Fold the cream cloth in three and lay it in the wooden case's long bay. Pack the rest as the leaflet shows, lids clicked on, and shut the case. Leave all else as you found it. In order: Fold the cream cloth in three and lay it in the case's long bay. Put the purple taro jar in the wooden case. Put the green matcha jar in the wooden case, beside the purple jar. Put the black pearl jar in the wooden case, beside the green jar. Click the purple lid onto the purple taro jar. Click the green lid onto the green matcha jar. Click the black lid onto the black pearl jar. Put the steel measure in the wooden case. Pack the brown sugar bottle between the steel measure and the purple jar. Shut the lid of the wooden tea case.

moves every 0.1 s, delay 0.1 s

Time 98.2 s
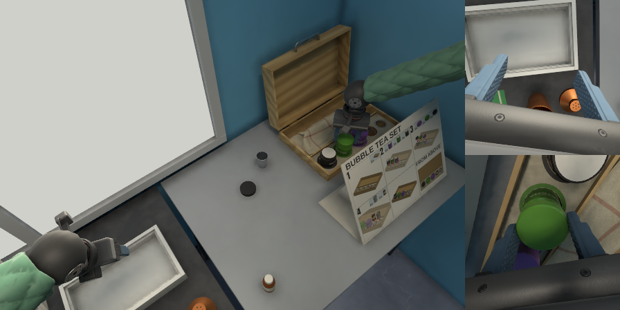C551 R581721433500600500404500528058e663584377 L409672315490594533596500529081e364573191

hold
hold
hold
hold
R502502499
R502506499
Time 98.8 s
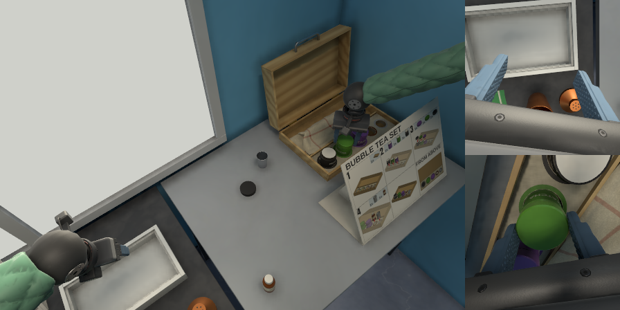C551 R581722433500600500404500528058e662585377 L409672315490594533596500529081e364573191

R501508499
R501509499
R501510499
hold
hold
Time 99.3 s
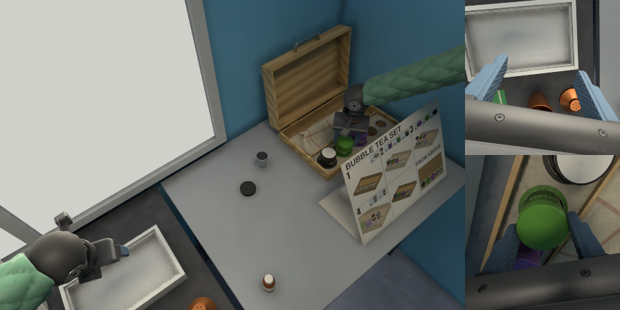C551 R581724433500600500404500528058e661587377 L409672315490594533596500529081e364573191

R501503499
R501498499
R501493499e496497502
R501488499
R501488498
